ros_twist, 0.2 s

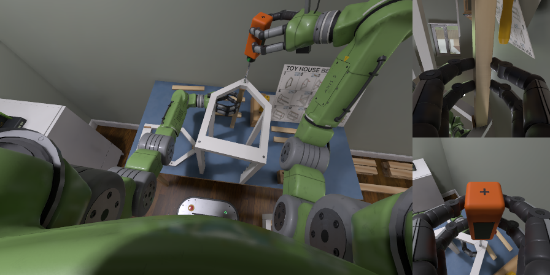R 568 -79 529, 50 75 -44, 84 -54 5, 34, tips 19 -22 144, 18 28 147, -18 27 146, -18 -23 143. L 572 -70 212, 6 -100 0, 100 6 1, 15, tips 19 17 146, 18 -14 144, -18 -14 144, -18 17 146. Base. Camera 91 8 813, 44 6 -90, 13 -99 0

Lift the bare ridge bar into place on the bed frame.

right_twist: {linear: {x: 0.001, y: -0.001, z: -0.004}, angular: {x: 0.00, y: 0.00, z: 0.00}}
right_gripper: {position: 0.019}
right_thumb: {thumb_x: 0.000, thumb_y: 0.000, thumb_z: 0.000}
right_index: {index_x: 0.000, index_y: 0.000, index_z: 0.000}
right_middle: {middle_x: 0.000, middle_y: 0.000, middle_z: 0.000}
right_ring: {ring_x: 0.000, ring_y: 0.000, ring_z: 0.000}
left_twist: {linear: {x: 0.000, y: 0.000, z: 0.000}, angular: {x: 0.00, y: 0.00, z: 0.00}}
left_gripper: {position: 0.000}
left_thumb: {thumb_x: 0.000, thumb_y: 0.000, thumb_z: 0.000}
left_index: {index_x: 0.000, index_y: 0.000, index_z: 0.000}
left_middle: {middle_x: 0.000, middle_y: 0.000, middle_z: 0.000}
left_ring: {ring_x: 0.000, ring_y: 0.000, ring_z: 0.000}
cmd_vel: {linear: {x: 0.000, y: 0.000}, angular: {z: 0.00}}
